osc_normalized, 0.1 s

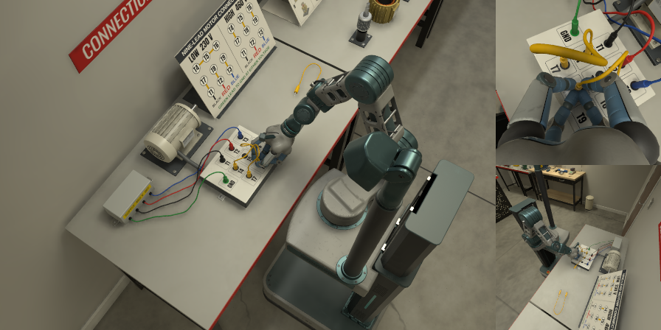R 375 -18 64, 35 50 -80, 37 -85 -37, 9, tips 0 -18 156, 19 0 157, 0 10 153, -10 0 153. Base. Camera -76 613 1539, 29 -36 -89, -83 -55 -5

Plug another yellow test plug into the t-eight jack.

[0.000, 0.000, 0.000, 0.000, 0.000, 0.000, 0.83, 0.000, -0.007, 0.000, 0.008, 0.000, 0.000, 0.000, 0.007, 0.001, -0.008, 0.000, 0.000, 0.000, 0.000, 0.000]
